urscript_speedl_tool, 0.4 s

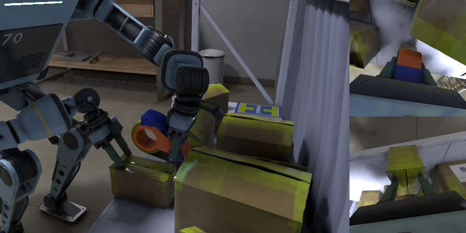R -160 480 782, 50 86 -11, 23 0 97, 54. L 10 414 717, -16 99 5, -33 0 -94, 58. Base. Camera 899, 0 40 92, 100 0 0

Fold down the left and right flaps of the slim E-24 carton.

speedl(in_tool([0.000, 0.000, 0.000, 0.00, 0.00, 0.00]), a=5) # right
rq_move(130) # right
speedl(in_tool([0.001, 0.010, 0.005, 0.01, 0.01, 0.03]), a=5) # left
rq_move(144) # left
set_base([0.000, 0.000, 0.000])
